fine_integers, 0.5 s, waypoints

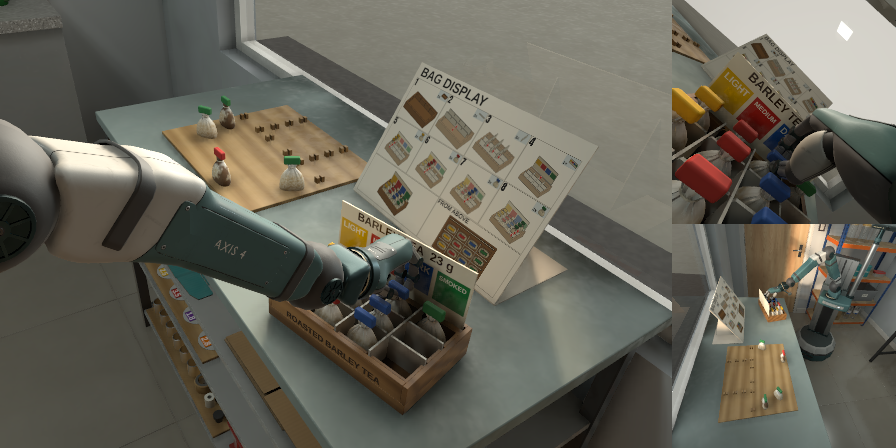R 556 -450 98, 30 -32 -90, 68 -59 43, 7, tips 15 35 124, 21 58 125, 5 58 126. Base. Camera -73 -355 642, 82 0 -57, 3 -100 5
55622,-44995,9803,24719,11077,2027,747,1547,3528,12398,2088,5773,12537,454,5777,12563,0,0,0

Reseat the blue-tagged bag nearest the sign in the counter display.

55618,-44961,13084,24706,11086,2047,0,1619,4575,12050,2112,5252,12389,470,5406,12431,-2,0,2
